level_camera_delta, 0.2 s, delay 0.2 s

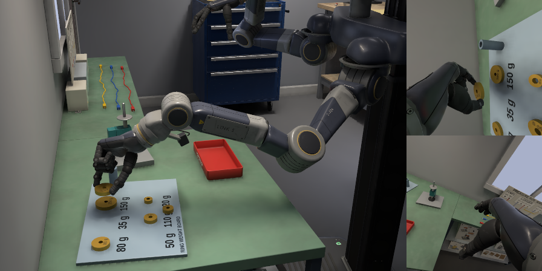R 31 269 1483, -19 95 -24, -98 -21 -6, 96, tips 15 -12 123, 21 106 124, 4 106 125, -13 107 122, -28 104 102. L -222 502 894, -39 77 -51, 80 1 -60, 24, tips 15 -20 125, 15 -73 126, 7 -44 67, -10 -41 59, -22 -41 54. Base. Camera 583, 0 39 92, 100 0 0

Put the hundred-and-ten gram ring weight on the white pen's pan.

R500500500500500500500 L501444580500517500485t500491498i501509498m500499499r500500500l500500500 B500500500
